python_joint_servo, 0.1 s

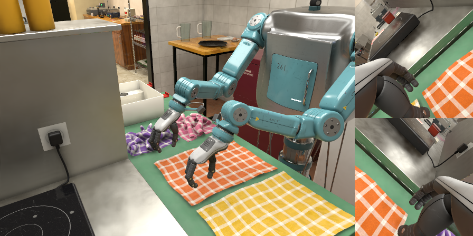R joints 44 0 -23 73 0 -75 23, 619 -112 78, 0 0 -100, 100 0 0, 45, tips 15 17 124, 21 77 125, 4 77 125. L joints 44 1 -25 73 1 -75 25, 619 109 78, 0 0 -100, -100 0 0, 45, tips 15 -17 124, 21 -77 125, 4 -77 125. Torso joints 349. Base. Camera 1006 643 601, -45 -78 -44, -86 51 -3
right.servo_j([0.764, -0.003, -0.401, 1.282, 0.006, -1.304, 0.399])
right.gripper.move(0.045)
right.move_thumb(0.015, 0.017, 0.124)
right.move_index(0.021, 0.077, 0.125)
right.move_middle(0.004, 0.077, 0.125)
left.servo_j([0.775, 0.011, -0.435, 1.279, 0.025, -1.305, 0.428])
left.gripper.move(0.045)
left.move_thumb(0.015, -0.017, 0.124)
left.move_index(0.021, -0.077, 0.125)
left.move_middle(0.004, -0.077, 0.125)
torso.move(0.349)
base.move(0.000, 0.000, 0.000)

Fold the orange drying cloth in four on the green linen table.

right.servo_j([0.768, 0.009, -0.423, 1.252, 0.021, -1.274, 0.416])
right.gripper.move(0.046)
right.move_thumb(0.015, 0.016, 0.124)
right.move_middle(0.004, 0.076, 0.125)
left.servo_j([0.780, 0.021, -0.461, 1.245, 0.038, -1.271, 0.449])
